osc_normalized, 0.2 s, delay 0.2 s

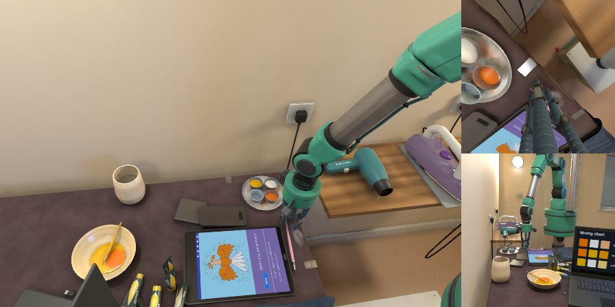R 412 453 14, 0 0 -100, -3 -100 0, 29. Camera -96 777 880, 68 -15 -72, -16 -99 5

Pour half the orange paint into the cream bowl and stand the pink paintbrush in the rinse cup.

[-0.060, 0.002, -0.006, 0.000, 0.000, 0.000, 0.55]
